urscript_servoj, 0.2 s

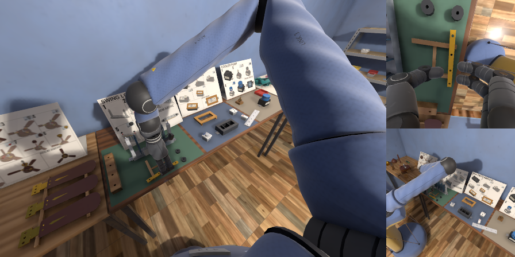R joints 117 13 -112 131 -62 10 -1, 501 46 62, 0 0 -100, -90 -44 0, 26, tips 0 -26 158, 15 23 160, -15 23 160. Torso joints 566. Base. Camera 139 -22 590, 73 -17 -66, -23 -97 0
servoj([2.0472, 0.2304, -1.9552, 2.2821, -1.0768, 0.1812, -0.0195])
rq_move(212)
set_thumb([0.000, -0.026, 0.158])
set_index([0.015, 0.023, 0.160])
set_middle([-0.015, 0.023, 0.160])
set_torso([0.566])
set_base([0.000, 0.000, 0.0000])

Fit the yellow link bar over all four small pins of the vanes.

servoj([2.0422, 0.2313, -1.9584, 2.2826, -1.0759, 0.1729, -0.0208])
rq_move(217)
set_thumb([0.000, -0.024, 0.158])
set_index([0.015, 0.022, 0.160])
set_middle([-0.015, 0.021, 0.159])
set_base([0.000, 0.000, -0.0001])
